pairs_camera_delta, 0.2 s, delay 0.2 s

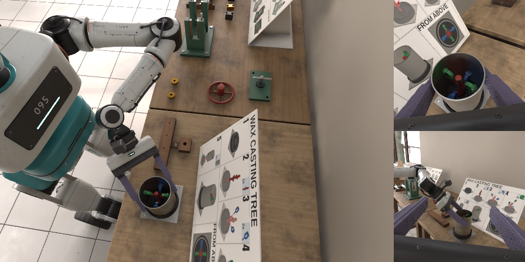R -373 216 467, 81 -50 31, 59 74 -34, 128. L -109 187 696, 44 86 26, -84 50 -22, 88. Base. Camera 794, -4 -47 -88

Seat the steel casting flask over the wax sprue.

R: position x=+0 y=+0 z=+0 | L: position x=+0 y=+2 z=+4 rotation rx=-0.1 ry=+0.1 rz=+0.0 grip=-10 | base forward=+0 left=+0 turn_left=+0.0
